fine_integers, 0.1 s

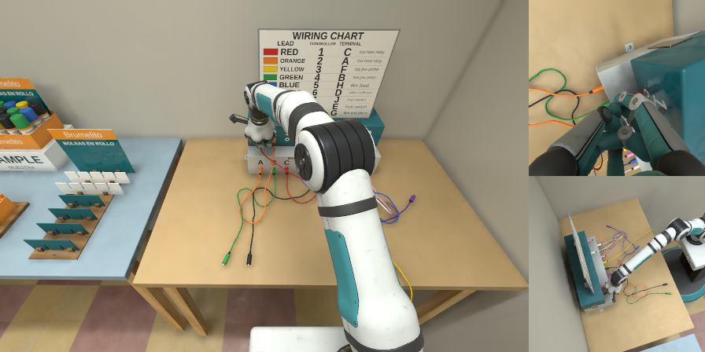R 756 202 979, 26 -1 -97, 27 -96 8, 16, tips 0 25 105, 9 -6 147, 4 11 148, 4 -11 124, 23 10 79. Base. Head 0 45. Camera 24 188 1557, 71 0 -71, 0 -100 0
75633,20239,97946,30389,4425,4034,1614,0,2493,10498,917,-581,14729,429,1081,14793,400,-1094,12444,2333,962,7888,0,0,0,11,7847

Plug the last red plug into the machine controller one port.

75835,20231,97988,30386,4417,4062,2265,0,2783,9936,335,790,14225,936,-248,14340,1260,-1638,11171,2112,690,9171,1,0,0,5,7852
